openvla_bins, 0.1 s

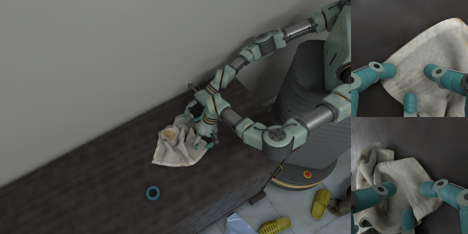R 63 -7 1249, -64 72 29, 53 14 84, 35, tips 0 -27 145, 23 11 145, -23 11 145. L 115 122 1166, -18 73 67, -66 42 -63, 40, tips 0 29 146, 25 -13 146, -25 -13 146. Camera 1908, -9 -52 -85

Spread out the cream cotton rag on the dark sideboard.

128 128 128 128 128 128 61 128 128 128 128 127 128 129 127 128 128 128 128 128 128 128 54 128 129 129 130 127 130 126 127 130
